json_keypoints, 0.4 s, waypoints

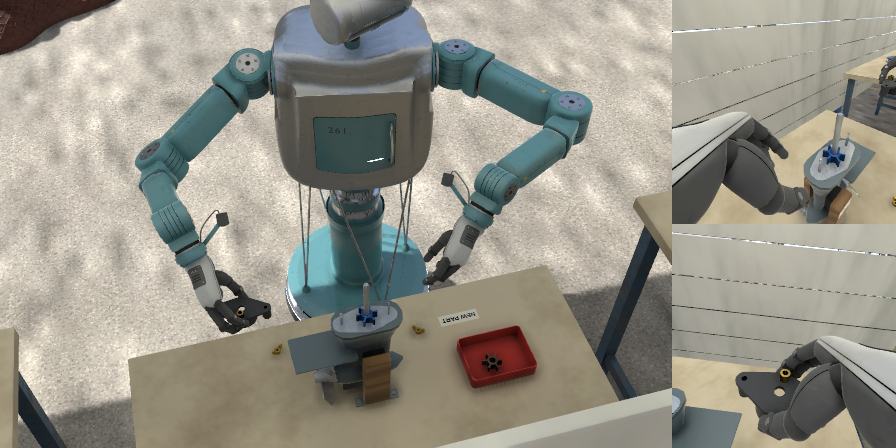R 670 -251 374, 2 57 -82, 100 -4 0, 50, tips 15 14 124, 24 78 125, 6 79 125. L 590 131 378, -8 -57 -82, -99 14 0, 28, tips 15 -17 124, 16 -77 126, 6 -44 74. Base. Camera 1617 -44 1711, -66 -1 -75, 3 100 -4
{"right": {"points": [666.9, -319.7, 472.3, 634.8, -249.4, 374.1, 704.3, -252.4, 373.9], "thumb": [14.8, 14.1, 124.4], "index": [24.2, 77.9, 125.3], "middle": [6.4, 79.3, 125.0]}, "left": {"points": [599.1, 199.0, 476.2, 566.1, 134.0, 377.9, 613.7, 127.5, 378.0], "thumb": [15.3, -17.1, 124.3], "index": [15.5, -76.7, 125.5], "middle": [6.0, -43.5, 74.3]}, "base": [0.0, 0.0, 0.000]}

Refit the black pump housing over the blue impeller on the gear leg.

{"right": {"points": [660.9, -233.5, 514.0, 628.7, -166.2, 416.1, 683.7, -162.3, 416.2], "thumb": [19.7, 53.1, 112.4], "index": [21.8, 56.4, 120.5], "middle": [6.0, 59.6, 119.2]}, "left": {"points": [598.9, 199.4, 475.6, 565.9, 134.3, 377.3, 613.6, 127.8, 377.4], "thumb": [14.9, -16.9, 124.3], "index": [15.5, -75.8, 125.5], "middle": [6.0, -43.3, 74.4]}, "base": [-0.3, 0.2, -0.001]}
